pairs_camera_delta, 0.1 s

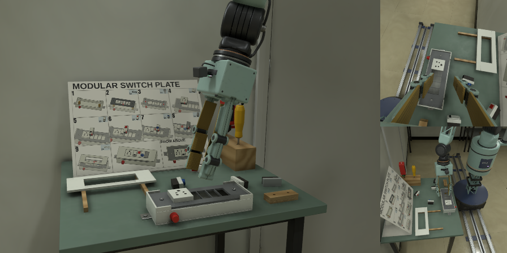R 25 88 799, -28 96 5, -38 -16 91, 69. Camera 344, 1 -98 -20

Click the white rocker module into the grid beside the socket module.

position x=+19 y=-2 z=+22 rotation rx=+1.6 ry=+0.3 rz=-4.0
